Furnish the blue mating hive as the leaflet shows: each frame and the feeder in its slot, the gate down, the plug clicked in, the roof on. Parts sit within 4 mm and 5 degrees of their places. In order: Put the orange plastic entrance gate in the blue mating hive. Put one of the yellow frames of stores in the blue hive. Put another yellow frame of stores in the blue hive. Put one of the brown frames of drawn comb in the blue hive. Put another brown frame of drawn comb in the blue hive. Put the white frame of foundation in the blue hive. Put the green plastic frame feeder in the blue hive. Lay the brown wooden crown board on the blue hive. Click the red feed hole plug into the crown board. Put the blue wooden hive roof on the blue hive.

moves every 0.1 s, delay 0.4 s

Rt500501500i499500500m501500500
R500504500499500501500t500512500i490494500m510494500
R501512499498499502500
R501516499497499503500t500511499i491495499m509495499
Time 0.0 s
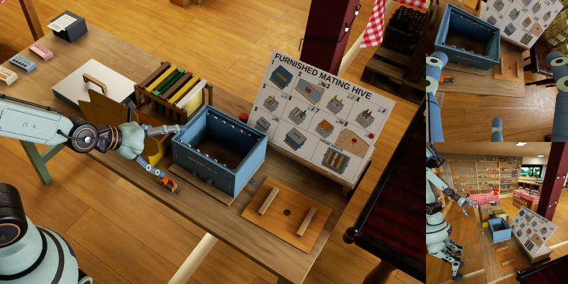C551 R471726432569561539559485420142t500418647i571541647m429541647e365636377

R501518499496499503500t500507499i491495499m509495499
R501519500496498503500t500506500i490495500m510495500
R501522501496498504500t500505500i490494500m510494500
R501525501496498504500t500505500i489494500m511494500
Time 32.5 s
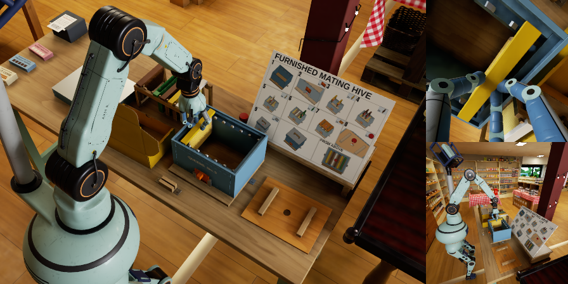C551 R489781497509600498414508550014t500473647i503506646m490505644e450653453

hold
hold
hold
hold
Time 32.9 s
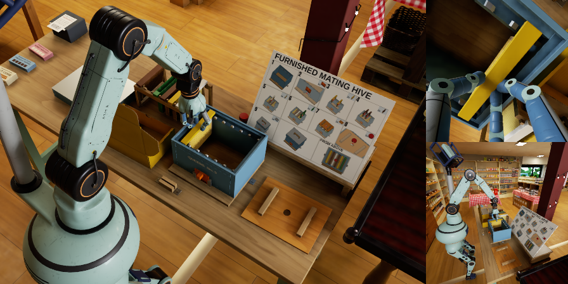C551 R489781497509600498414508550014t500473647i503505645m490505644e450653453

hold
R499500500t500518492i495490495m504491496
Rt500506498i499496499m501497499
Rt500499500i501501500m499501500
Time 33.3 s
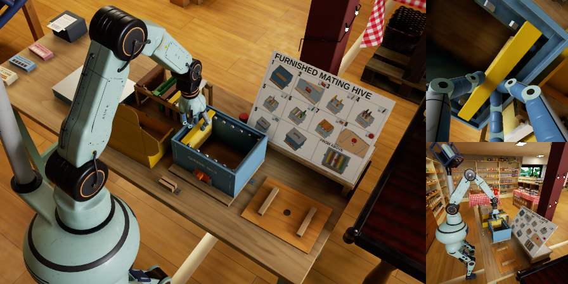C551 R489781497509600498414508550014t500473647i503505645m490505644e450653453

Rt500497500i503502500m497502500
Rt500496499i505503500m496503500
Rt500492500i524512501m487509502
R500500500t500496500i529513501m484511503
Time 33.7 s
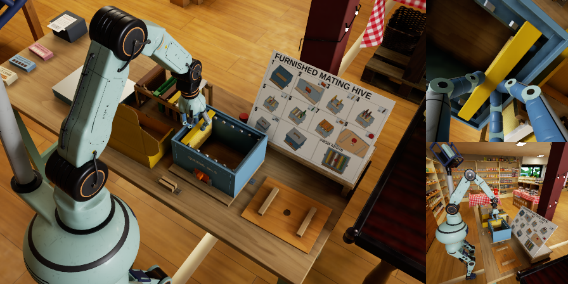C551 R489781497509600498414508550015t500472647i503506645m489505644e450653453

Rt500502500i531514501m482514503
Rt500505500i525513501m482514504
Ri519512501m482515504
Ri514511502m483516504
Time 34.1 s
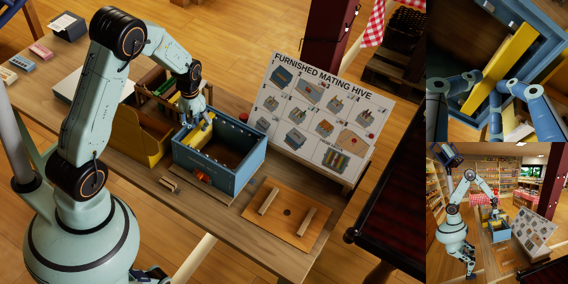C551 R489781497509600498414509550026t500466647i510507644m486506643e450653453

R497499503i511510503m483517504
R497498503i509510504m483517505
R497495503i507510505m483518505
R496494502i504509504m486517504
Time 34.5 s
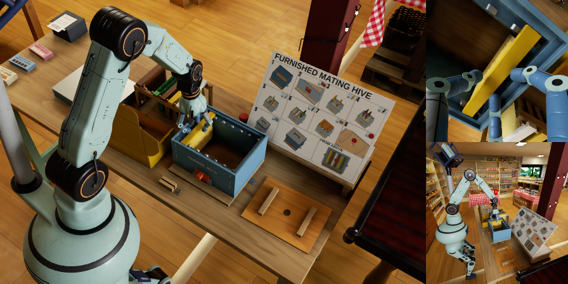C551 R490781497509600498414509550043t500469647i532513643m478509643e450653453

Ri500507503m491516503
R498500502i498507502m496512501
Ri494506501m498511501
Ri492505501m500511501
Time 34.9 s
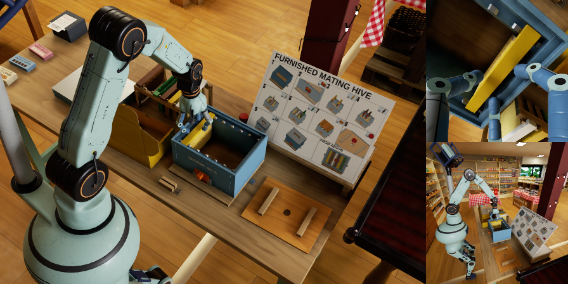C551 R490779497509600498414509550056t500470647i538515646m467517647e449652452

Ri491503500m502510500
Rt500503500i495501499m502508500
R498494503502499499500t500506500i493494499m508499499
R497484505503499498500i494493499m509498499
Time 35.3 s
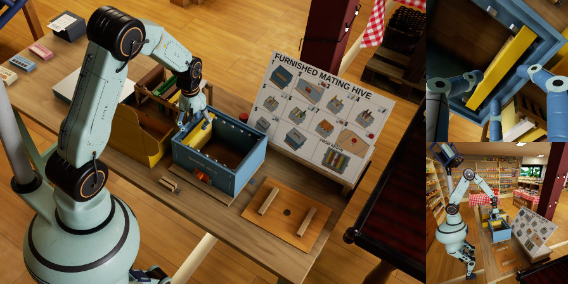C551 R489778497509600497414509551057t500470647i535520648m465518648e449652452

R495481512507499497500i495493499m508496499
R493487520511499495500i494495499m506495499
R492493527514499494500t500502499i496497498m504497498
R490497531516499494500t500506498i491495497m508495497
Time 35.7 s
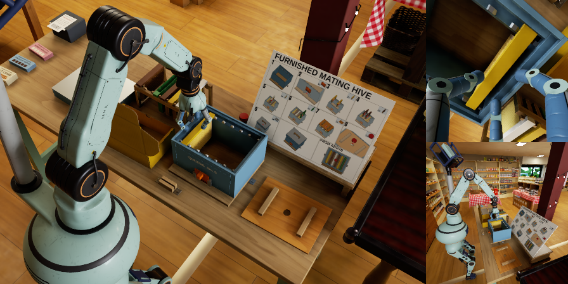C551 R489776498510600499414509551048t500473647i528519648m470518648e447651450

R488500537515499496500t500499500i499499500m502499500
R487501544512499498500t500498501
R487502548505500501500
R487501548498500505500
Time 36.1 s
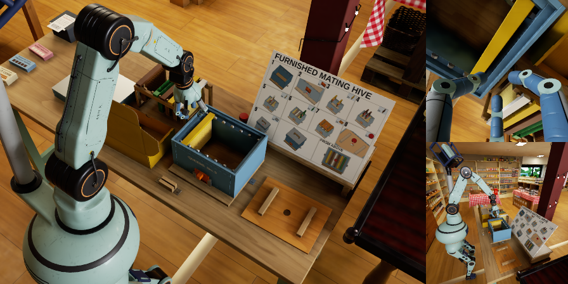C551 R486771508517597516414506551034t500476646i522513646m477513646e443648448

R489502544493500507500
R491502538488500508500
R492504533486501509500
R493508529486501509500
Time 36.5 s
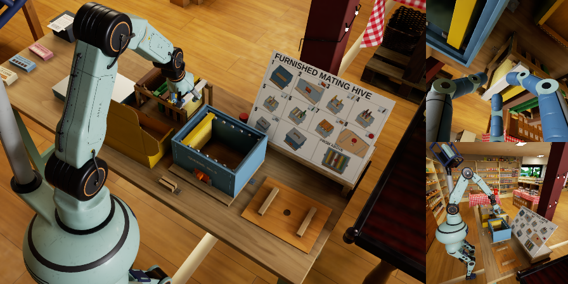C551 R480771527518594528414501551033t500476647i521512646m479512647e443652457

R495515520489500506500
R497520511493500504500
R499515503497500502500
R500507500
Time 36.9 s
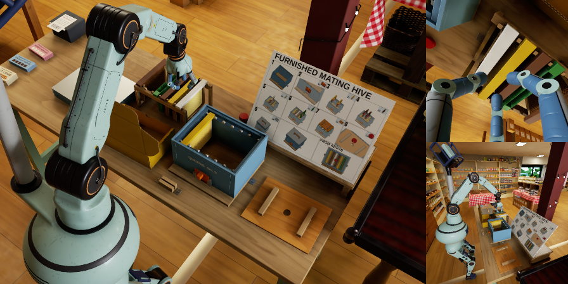C551 R476773543506599510414500552033t500475647i521512646m479512647e446665472

hold
hold
hold
hold
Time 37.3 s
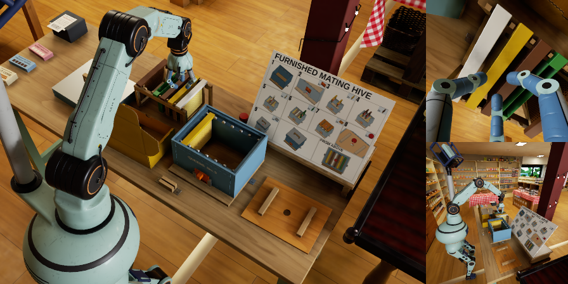C551 R474779547501600500414501552033t500475647i521512646m479512647e447672478

R501504500
R500509501
R500511501
R500510500
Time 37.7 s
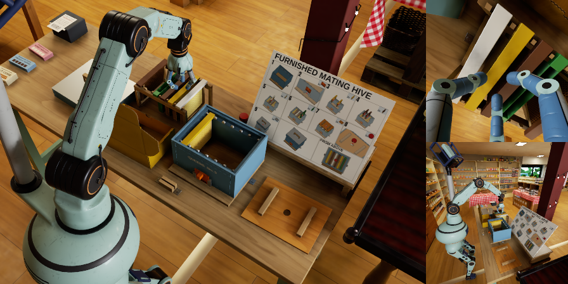C551 R474779547501600500414501552033t500475647i521512646m479512647e447672478

R500512499
R500514498
R499514498m497501503
Ri500503501
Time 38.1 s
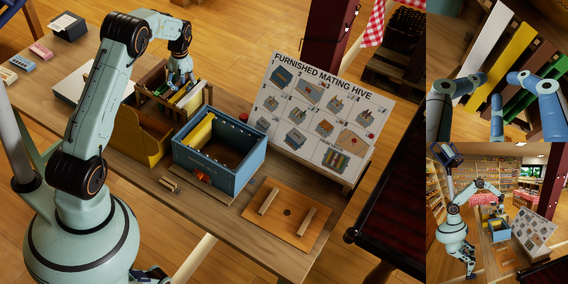C551 R475782547501600501414500552032t500475647i521512646m480512645e448674479

Rm496502505
Rt500500499i501504501m496504504
Rm495506504
R499504500i501505502m495507504
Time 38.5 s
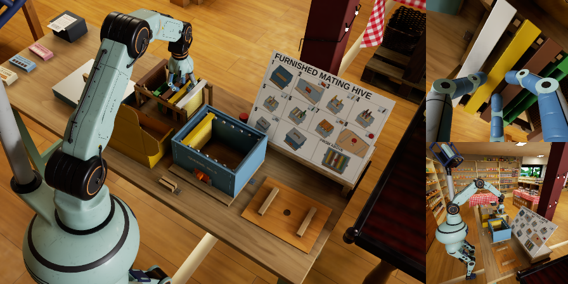C551 R475783547501600502414499552031t500475647i521509646m481510644e448674479

R499499500m494508504
R499494501t500500501m494508504
R499490501i502504502m494508503
R499492501i502503501m495508502
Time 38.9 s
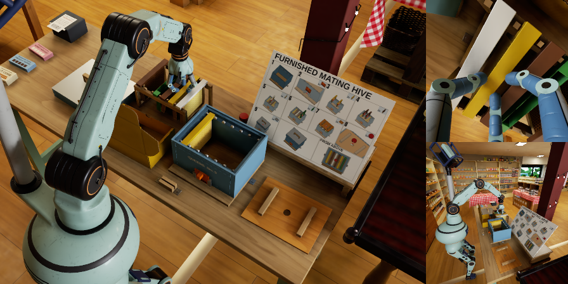C551 R475784547501600501414500552030t500475646i520510646m481508645e448674479

R499497501i501500500
Ri500498499m497505500
Ri499497499m498505500
hold
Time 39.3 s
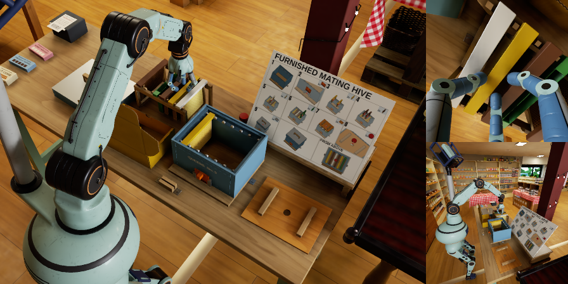C551 R475781547501600500414500552035t500475647i521515648m478513648e448673478

Rm499504500
hold
R500503501m500504500
R500506500m500503500
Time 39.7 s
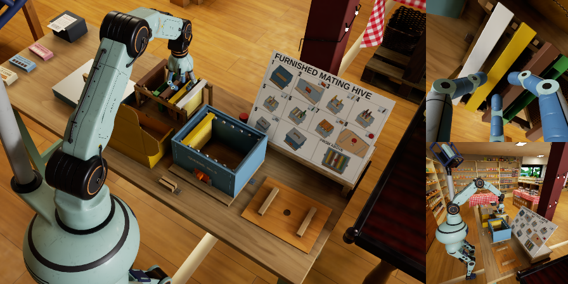C551 R475780547501600500414501552035t500475647i521513647m477513648e448673478

R500509500
R499511500m500504500
R499510501
R498509500
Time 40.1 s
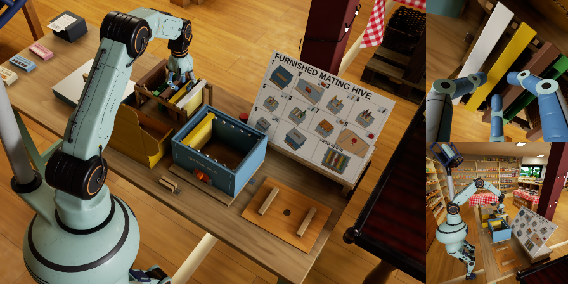C551 R475781547501600500414501552034t500475647i521512647m478513647e448673478

Rt500499500m499507501
Rm499507502
R498507500499500501500i501500500
Rt500498501m499508503
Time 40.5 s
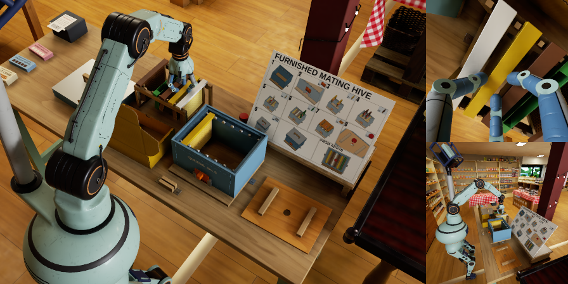C551 R475784547501600501414501552032t500477646i521512647m479510646e448675479

R499507500t500498501
Rm498509503
Rt500497501i496498500m498506502
R499507500t500498501i496497500m499501500
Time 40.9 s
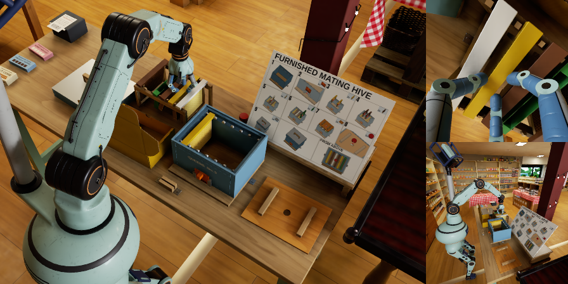C551 R475784547501600501415500552031t500477646i521512647m479510645e448675479

R499506500
Ri495496500m500498499
hold
Ri495496499
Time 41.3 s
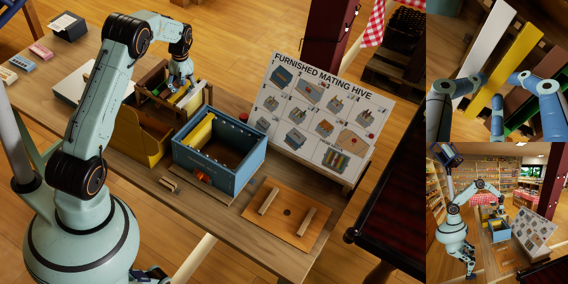C551 R475784547501600500415501552033t500477646i520513647m479515648e448675480

Ri494495499
Ri494495499
Ri494495499
Ri494494499
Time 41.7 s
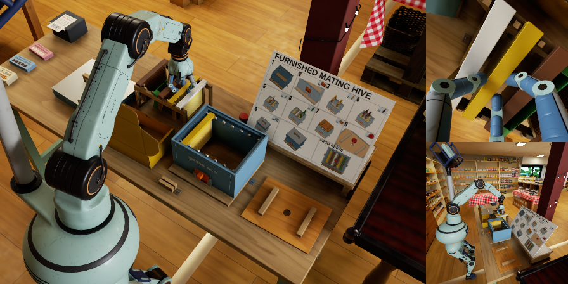C551 R475785547501600500415501552029t500476646i517511648m479512646e448675480

Ri493494498
Ri493493498
Ri493493498
Ri493492498
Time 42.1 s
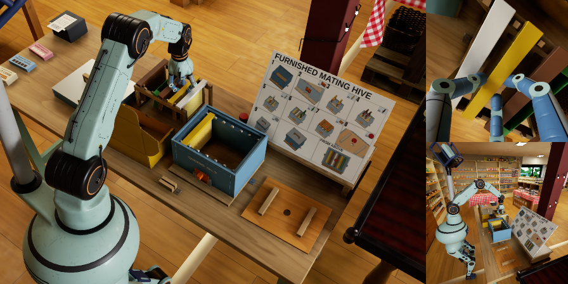C551 R475785547501600500415501552027t500476646i513510648m479511646e448675480

Rt500501500i494493496m503499499
R501506499t500508497i486488490m512494495
Rt500515494i479483483m520490490
Rt500518492i478482481m520489488
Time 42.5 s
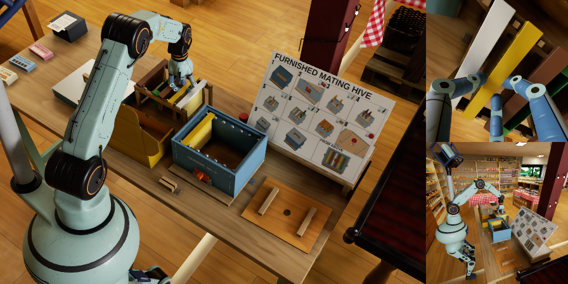C551 R474785547501600500415501552025t500476646i510510649m479511646e448675480

Rt500517493i483482485m512490492
Ri486482486m508490494
Ri487481487
R500499500
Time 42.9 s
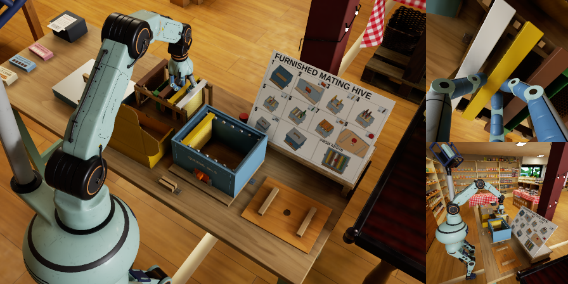C551 R475785547501600500414501552015t500477645i502509645m489509643e448675480

R500494500
R501488499i488481487m507489494
R501484499
R500488500t500519491i490482489m512492492
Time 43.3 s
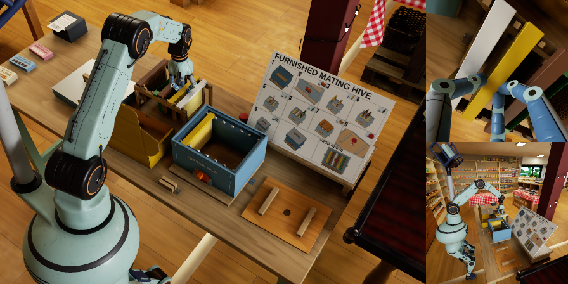C551 R475785547501600500414501552015t500477645i501509645m489509642e448675480

R500494500i492482491m512493493
R500498500
hold
Rt500520491i491481489m511492493
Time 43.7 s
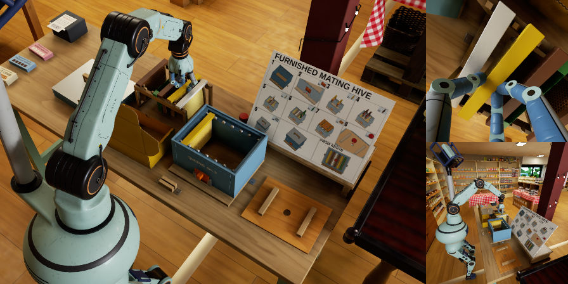C551 R475780547500600500414500552015t500475646i500507644m488507642e448673478

R500495500
R500485500
R500473500i492480489
R500460500
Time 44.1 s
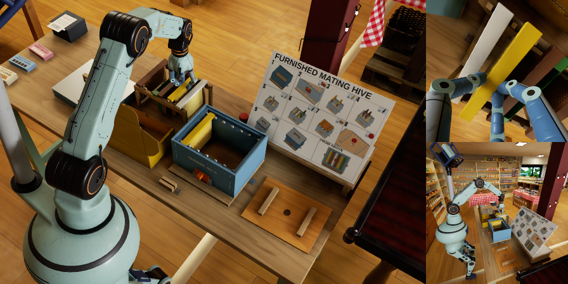C551 R475780547500600500414500552014t500475646i501507645m490507642e448673478

R500452500
R500447500
R503451496t500520490i493479489
R509460487
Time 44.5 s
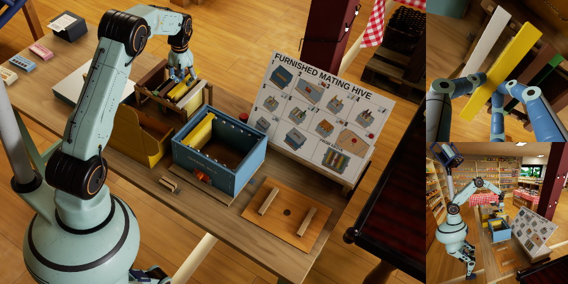C551 R475771547500600500414500552014t500475646i502507645m490507642e446668475

R515471476499500499500
R521484465
R526494457t499521490i493480490
R528499454499499499500
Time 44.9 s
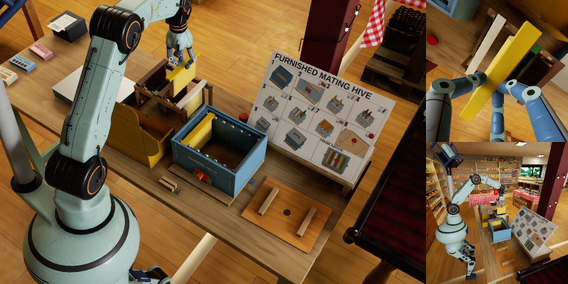C551 R476750545500600500414500552014t500475646i502507645m490507642e444661468

R528501455
R528502455
R527502455499500499500
R527502455
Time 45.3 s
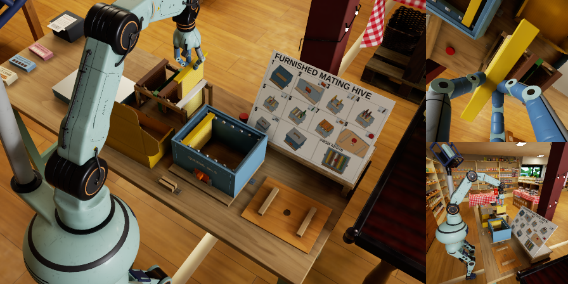C551 R486744529501600500414501552013t500474646i503506645m491507642e446653456

R528502454499500499500
R528502455
R528502455498500499500t499522489i493480490
R527502455
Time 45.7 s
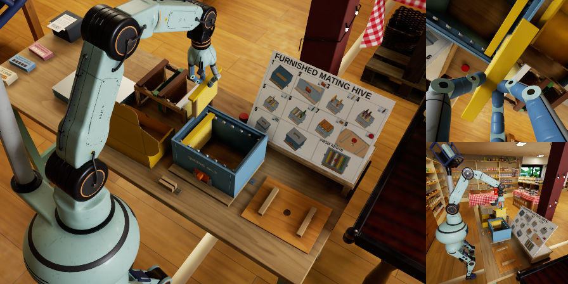C551 R498746509503600499414502551013t500474646i503506646m491507642e448649446

R524502460499499499500
R520502467
R513501478499500499500
R506500490
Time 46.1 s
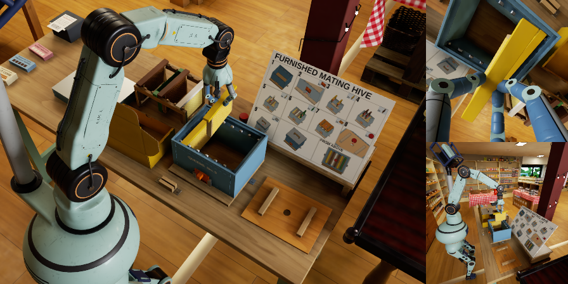C551 R511747490503600498414504551013t500474646i503506646m491507642e450647439

Rt499522490i494481491m508492494
hold
Rt500519492i482485484m509492493
hold
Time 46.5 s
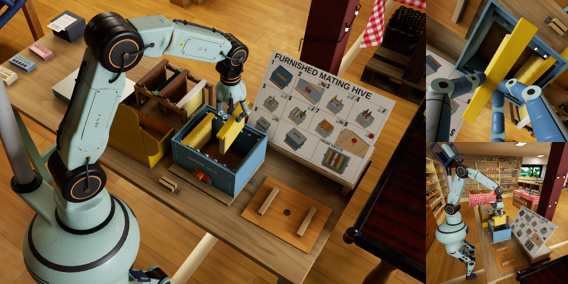C551 R518748477504600498414504550013t500475646i503506646m492507642e451647436

hold
hold
hold
R500507501500504500500i485484486
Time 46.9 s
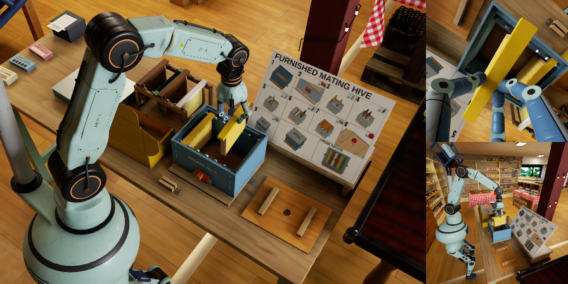C551 R519748477504600498414505550013t500475646i502507645m491507642e451647437

R501518501499507501500
R501531501499505501500
R501541501500503501500
R500547500
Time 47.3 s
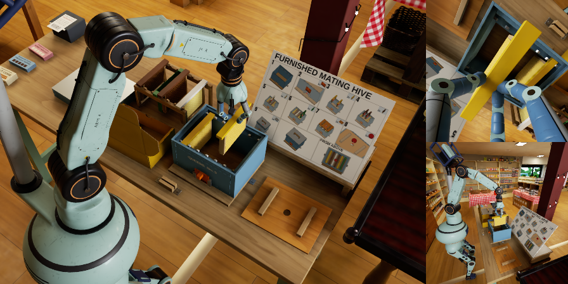C551 R519748477504600498414505551014t500475646i502507645m491507642e452647437

R499547499
R499538500
R499525500
R499512500
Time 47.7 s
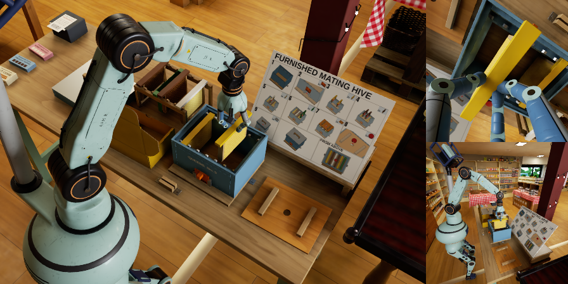C551 R519764478502600496418504557014t500475646i502507645m491507642e460653442

hold
Ri486483486
hold
hold
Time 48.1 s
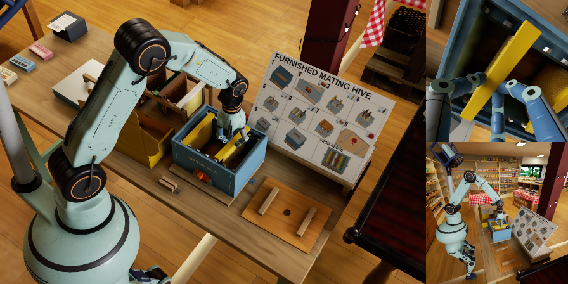C551 R519779478502600496418504557014t500475646i502507645m491507642e465657446

hold
hold
hold
hold
